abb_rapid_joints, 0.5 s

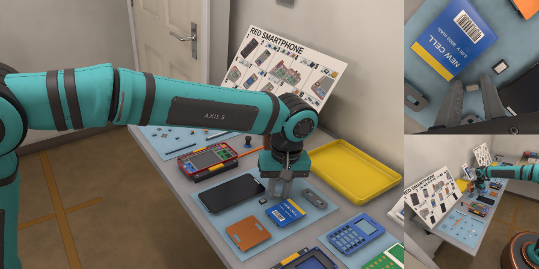R joints 22 12 95 0 73 -73, 715 -270 14, 0 0 -100, -77 64 0, 24. Camera 195 -589 594, 53 63 -57, 76 -65 0
MoveAbsJ [22.4,12.0,95.1,0.1,72.8,-73.0], vmax, fine, tool0;
g_MoveTo 23.6;

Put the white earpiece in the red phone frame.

MoveAbsJ [22.5,11.9,94.7,0.1,73.4,-73.0], vmax, fine, tool0;
g_MoveTo 13.6;
